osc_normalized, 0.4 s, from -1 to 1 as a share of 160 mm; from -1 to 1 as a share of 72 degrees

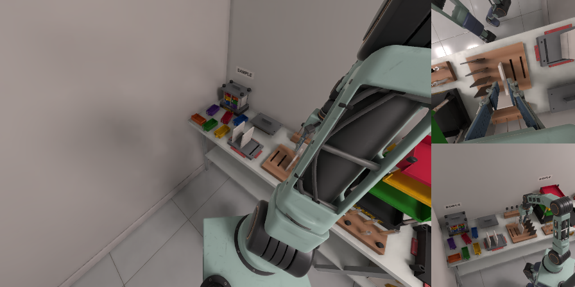R 350 -271 141, 0 -1 -100, 74 68 0, 24. Base. Camera -5 131 647, 63 -4 -78, -6 -100 0

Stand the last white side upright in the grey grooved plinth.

[0.009, 0.005, -0.259, 0.000, 0.000, -0.007, 0.66, 0.000, 0.000, 0.000]
